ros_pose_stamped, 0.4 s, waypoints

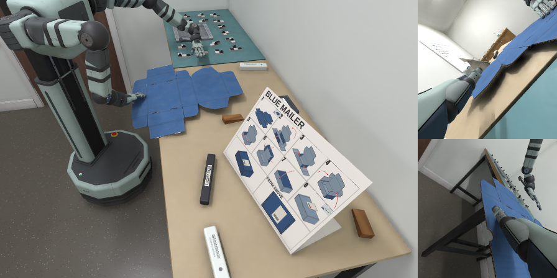R 317 -32 749, 2 17 -99, 9 98 17, 24, tips 47 87 62, 22 119 84, 3 130 84, -15 122 81. L 488 423 804, 24 -40 -89, -46 76 -46, 25, tips 46 -87 62, 22 -120 81, 3 -129 85, -15 -122 82. Base. Camera 962 -827 1511, -21 67 -71, 95 31 1
right_pose: {position: {x: 0.3168, y: -0.0323, z: 0.7487}, orientation: {x: 0.047, y: 0.995, z: 0.085, w: 0.004}}
right_gripper: {position: 0.0244}
right_thumb: {thumb_x: 0.0466, thumb_y: 0.0872, thumb_z: 0.0623}
right_index: {index_x: 0.0222, index_y: 0.1185, index_z: 0.0841}
right_middle: {middle_x: 0.0030, middle_y: 0.1298, middle_z: 0.0841}
right_ring: {ring_x: -0.0149, ring_y: 0.1220, ring_z: 0.0813}
left_pose: {position: {x: 0.4876, y: 0.4227, z: 0.8041}, orientation: {x: -0.261, y: 0.935, z: -0.230, w: 0.066}}
left_gripper: {position: 0.0248}
left_thumb: {thumb_x: 0.0462, thumb_y: -0.0872, thumb_z: 0.0625}
left_index: {index_x: 0.0223, index_y: -0.1204, index_z: 0.0812}
left_middle: {middle_x: 0.0034, middle_y: -0.1289, middle_z: 0.0854}
left_ring: {ring_x: -0.0147, ring_y: -0.1224, ring_z: 0.0815}
base: {forward: 0.0000, left: 0.0000, turn_left: 0.000}

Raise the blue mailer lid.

right_pose: {position: {x: 0.3170, y: -0.0320, z: 0.7332}, orientation: {x: 0.047, y: 0.996, z: 0.080, w: 0.001}}
right_gripper: {position: 0.0248}
right_index: {index_x: 0.0220, index_y: 0.1198, index_z: 0.0818}
right_middle: {middle_x: 0.0041, middle_y: 0.1286, middle_z: 0.0863}
right_ring: {ring_x: -0.0146, ring_y: 0.1214, ring_z: 0.0820}
left_pose: {position: {x: 0.5006, y: 0.4011, z: 0.8007}, orientation: {x: -0.262, y: 0.936, z: -0.226, w: 0.063}}
left_gripper: {position: 0.0238}
left_thumb: {thumb_x: 0.0458, thumb_y: -0.0871, thumb_z: 0.0625}
left_index: {index_x: 0.0222, index_y: -0.1202, index_z: 0.0808}
left_middle: {middle_x: 0.0035, middle_y: -0.1289, middle_z: 0.0855}
left_ring: {ring_x: -0.0147, ring_y: -0.1234, ring_z: 0.0807}
base: {forward: -0.0002, left: 0.0000, turn_left: 0.001}
